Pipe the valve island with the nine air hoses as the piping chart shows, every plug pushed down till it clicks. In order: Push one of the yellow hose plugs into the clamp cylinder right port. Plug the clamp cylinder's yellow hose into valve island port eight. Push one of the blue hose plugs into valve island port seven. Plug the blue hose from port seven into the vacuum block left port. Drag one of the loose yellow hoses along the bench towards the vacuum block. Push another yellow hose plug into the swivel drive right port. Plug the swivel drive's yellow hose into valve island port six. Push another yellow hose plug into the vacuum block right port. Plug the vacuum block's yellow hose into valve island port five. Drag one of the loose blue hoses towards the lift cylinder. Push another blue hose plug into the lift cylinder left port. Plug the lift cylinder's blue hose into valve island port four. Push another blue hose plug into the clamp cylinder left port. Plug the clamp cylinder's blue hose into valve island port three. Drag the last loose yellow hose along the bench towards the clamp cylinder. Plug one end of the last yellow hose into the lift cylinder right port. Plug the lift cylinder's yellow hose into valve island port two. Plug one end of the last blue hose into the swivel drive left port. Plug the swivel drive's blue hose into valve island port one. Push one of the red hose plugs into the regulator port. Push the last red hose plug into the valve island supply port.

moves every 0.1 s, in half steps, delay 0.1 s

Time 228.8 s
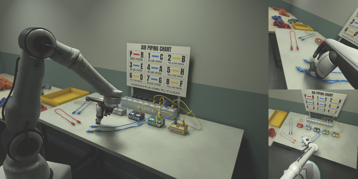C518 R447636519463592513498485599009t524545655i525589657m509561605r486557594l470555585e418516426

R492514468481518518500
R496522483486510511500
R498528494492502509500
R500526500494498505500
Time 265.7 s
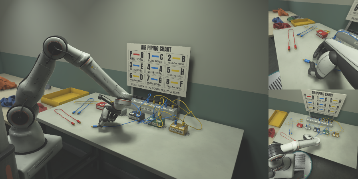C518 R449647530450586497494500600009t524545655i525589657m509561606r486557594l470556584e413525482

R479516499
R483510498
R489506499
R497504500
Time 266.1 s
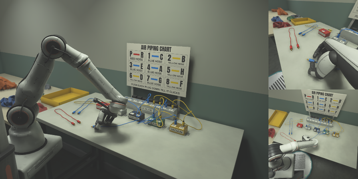C518 R444651529450586497494500600009t524545655i525589657m509561606r486557594l470556584e412524482

R500508500
R500510500
hold
hold
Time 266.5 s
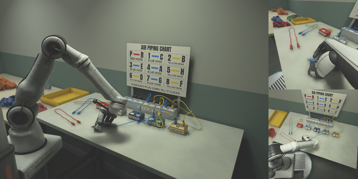C518 R444652529450587497494500600009t525545654i525588656m509561606r486557594l470556584e413524482

Rt499502501i500498501
Rt499504501i500496501
hold
Rt498503500i500496500
Rt498503500i500496500
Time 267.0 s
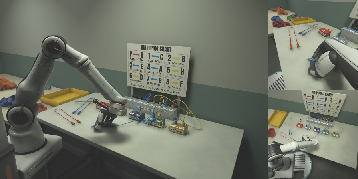C518 R444652529450587497494500600004t526548655i525585656m509561606r486557594l470556584e413524482

Ri500496501
Rt498503501i500496501
Rt499499500i500501500
Rt499504498i501496498m500501498r500500498l500500498
Rt500510495i502490495m500499495r500500496l500500496
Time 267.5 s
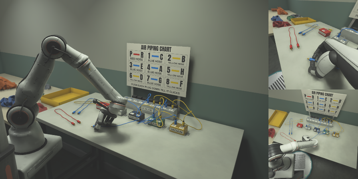C518 R444652529450587497494500600000t526550655i526581656m509561606r486557594l470556584e413524482

R497506500t500515494i502486493m500499495r500500496l501500496
Rm500500495r500500496l501501496
Rt500515494i502487494m500500495r500500496l501501496
Rm500500496r500500496
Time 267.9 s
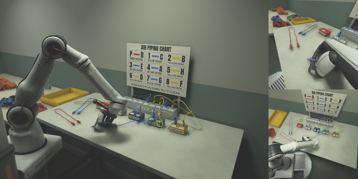C518 R444652529450587497494500600000t526551653i526579655m509561599r486557588l470557579e413524482

Rm500500496r500501496l500501497
Rm500500496r499501496l500501497
R497504500m500500496r499501496l500501497
R497492500502500499500m500501496l500501497
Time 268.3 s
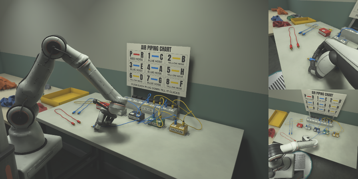C518 R444652529450587497494500600000t526551653i526579655m510561594r486558584l470558576e413524482

R496476501503500495500i503487493r500502498
R498454504504500486500t501513494i502488494m500502498r500502498l500501498
R506440511508498478500t501508496i502492496m500502498
R522442523514496473500t501506497i501494497r499502498
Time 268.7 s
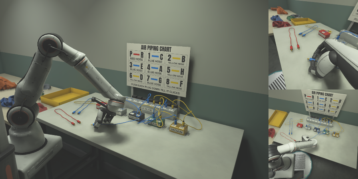C518 R444648530455589499495499600000t525552654i526579656m510563590r486559580l469559573e407521481

R539452538519494466500t501508496i502492496
R556456555525490458500t501510495i501491495
R566454567530488452500t501512495i502489494r500501500
R573454572529488447500t501513494i502488493
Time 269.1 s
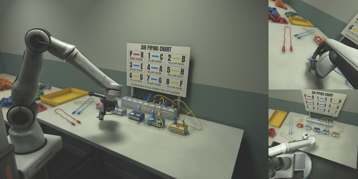C518 R453637538479597510488487598000t525551654i526579656m510564589r485561579l469559572e397517479

R573458572526490447500t502515493i503486492
R575462573523490450500
R577464574522490451500t502516493i503485493
R578468576520490452500
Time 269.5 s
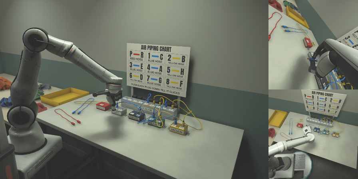C518 R474627557518594530470476592000t526552654i527579656m510564589r486561579l469560572e396517481

R575472575517492452500
R575474575515494452500
R577476574513494453500
R578480576510494453500
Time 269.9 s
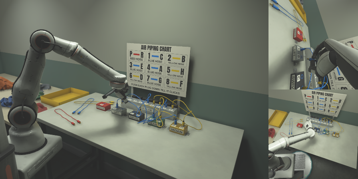C518 R490621572542581540458479588000t526552655i529579657m510564589r486561579l469560572e400519484

R579482577509496454500
R576484577506498456500
R573488572504498458500
R560494560502500465500
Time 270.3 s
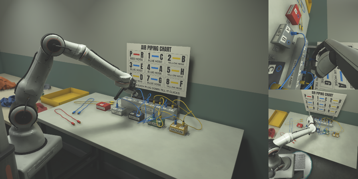C518 R510616592566559546449492585000t526552655i529579657m510564589r486561579l469560572e410525494

R547502544501500473500
R529514528502500483500
R513526513501500494500
R503526503
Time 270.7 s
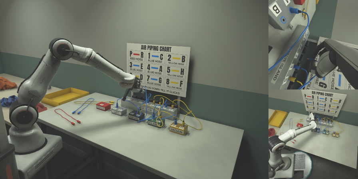C518 R520616600575548546448500585000t526552655i529579657m510564589r486561579l469560572e414529498

R500518500500500500500t502514492i500487492
Rt502510495i499491495m500500499r500501499
Rt502507497i499494497
R496498498
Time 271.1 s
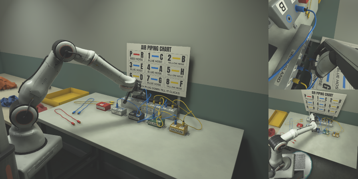C518 R520621601575548546448500585000t526552654i526579656m510564589r486561579l469560572e416531499

Rm500500501
Rr499500500
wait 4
R497496497
hold
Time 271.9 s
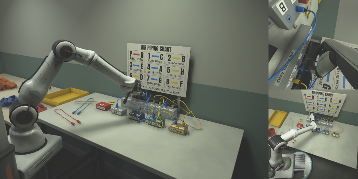C518 R520621601575548546448500585000t527551655i526579657m510564589r485562579l469559572e416530499

hold
R499498498
hold
R499500498
R500512497496500498500
R502522499492500496500
R500522500
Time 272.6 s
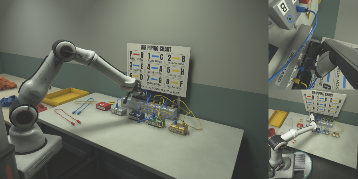C518 R520623600575549545448502585000t527551655i526579657m510564589r485562579l469559572e417531500

R499518498
R497516497
R499514498
R497512500
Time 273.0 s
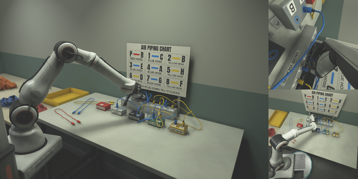C518 R521627600575549544448504585000t527551655i526579657m510564589r485562579l469559572e418532501

R497510500
Rt500507497i501493496
Rt501509496i502492495
Rt501510495i502490494
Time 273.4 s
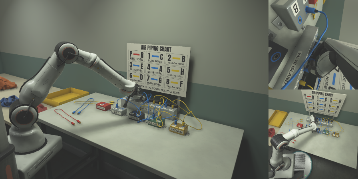C518 R521629600575549544448504585000t527551654i526579657m510564589r485562579l469559572e419533501

Rt501512495i502489494
Rt501513494i502487493
Rt502515493i503486492
Rt502516493i503485492
hold
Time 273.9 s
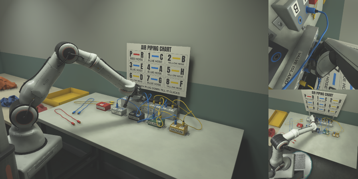C518 R521629600575549544448504585000t526552654i526579656m510564589r485562579l469559572e419533501

hold
R499506498
R499510498
R499514498
